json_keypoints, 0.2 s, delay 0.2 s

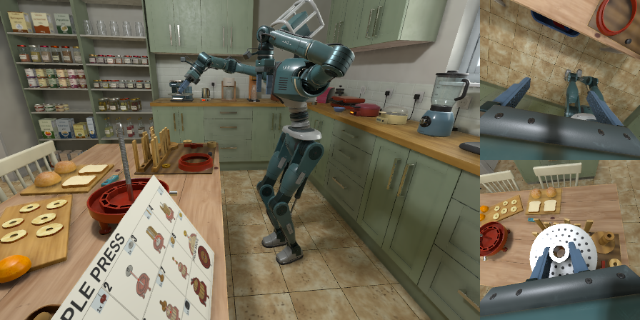R 669 -58 394, 66 8 -74, 12 -99 0, 33. L 329 306 420, 0 0 -100, 0 -100 0, 110. Base. Camera 681 1274 490, -24 -90 -35, -97 25 2
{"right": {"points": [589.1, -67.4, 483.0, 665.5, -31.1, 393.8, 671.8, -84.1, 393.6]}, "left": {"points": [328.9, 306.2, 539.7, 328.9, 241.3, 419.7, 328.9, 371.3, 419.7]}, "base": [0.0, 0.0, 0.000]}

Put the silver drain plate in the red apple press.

{"right": {"points": [588.6, -67.1, 483.7, 667.1, -47.3, 394.5, 669.4, -67.2, 394.5]}, "left": {"points": [328.6, 306.6, 539.7, 328.6, 241.6, 419.7, 328.7, 371.6, 419.7]}, "base": [33.6, 56.6, 0.029]}
